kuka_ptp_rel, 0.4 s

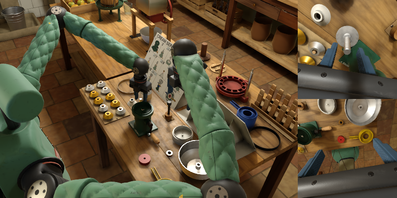R joints 120 48 -89 112 -62 103 -112, 634 -183 393, 0 0 -100, 0 -100 0, 110. L joints 122 44 -125 117 106 -70 88, 680 184 106, 0 0 -100, 41 -91 0, 44. Torso joints 468. Base. Camera 68 -828 1112, 42 64 -65, 84 -55 0

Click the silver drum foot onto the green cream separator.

R: PTP_REL {A1 0.08, A2 -0.01, A3 0.05, A4 -0.02, A5 0.08, A6 0.07, A7 0.03}
L: PTP_REL {A1 -0.92, A2 -0.60, A3 -1.63, A4 0.18, A5 -1.45, A6 2.13, A7 0.60}
SET_torso({t1 -0.9})
